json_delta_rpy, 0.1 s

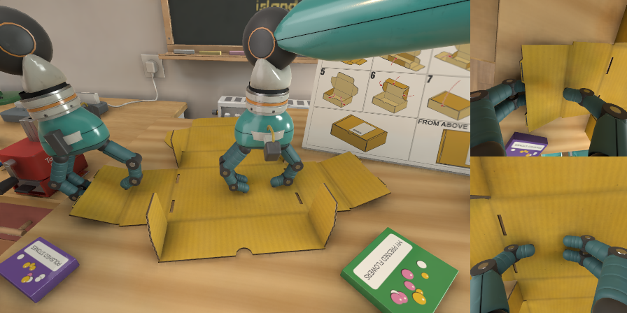R 516 -43 3, 1 1 -100, -8 100 1, 39, tips 0 -28 130, 12 28 131, -12 28 131. L 496 209 8, 2 -21 -98, 8 -97 21, 39, tips 0 29 129, 12 -28 130, -12 -27 131. Base. Head 0 32. Camera 195 0 266, 85 0 -53, 0 -100 0

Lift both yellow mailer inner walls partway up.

{"right": {"grip": 0.34}, "left": {"position": {"x": 0.3, "y": -2.5, "z": 6.3}}}
